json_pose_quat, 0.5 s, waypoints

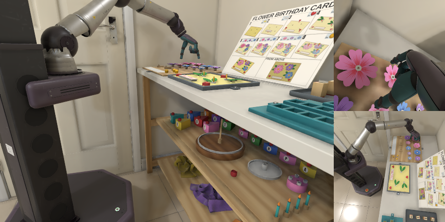R 760 -183 851, 0 0 -100, 61 -80 0, 65, tips 15 -8 124, 15 101 125, 7 44 74, -10 40 66, -21 39 59. Base. Camera -352 -697 901, 81 50 -31, 52 -85 0
{"arm": {"position": [0.760, -0.183, 0.851], "rotation": [0.002, 0.948, 0.319, -0.002], "gripper": 0.065, "thumb": [0.015, -0.008, 0.124], "index": [0.015, 0.101, 0.125], "middle": [0.007, 0.044, 0.074], "ring": [-0.010, 0.040, 0.066], "little": [-0.021, 0.039, 0.059]}, "base": [0.000, 0.000, 0.000]}

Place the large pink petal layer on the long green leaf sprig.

{"arm": {"position": [0.814, -0.150, 0.835], "rotation": [0.003, 0.902, 0.432, 0.006], "little": [-0.021, 0.039, 0.060]}}
